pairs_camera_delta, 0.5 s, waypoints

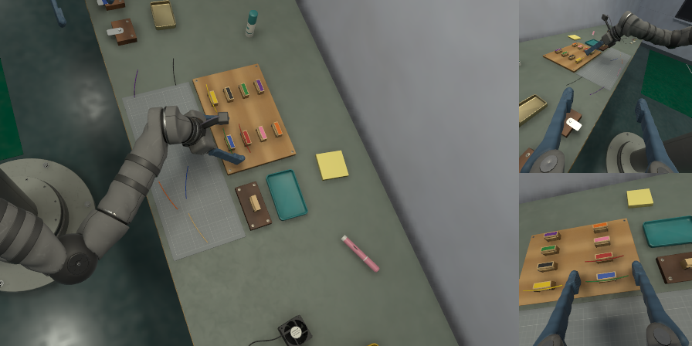R -77 -88 1244, 51 6 86, 36 89 -28, 104. L -434 -410 1185, 50 83 24, -72 56 -41, 124. Camera 1973, 15 -35 -92

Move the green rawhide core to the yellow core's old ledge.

R: position x=-1 y=+2 z=+6 grip=-18
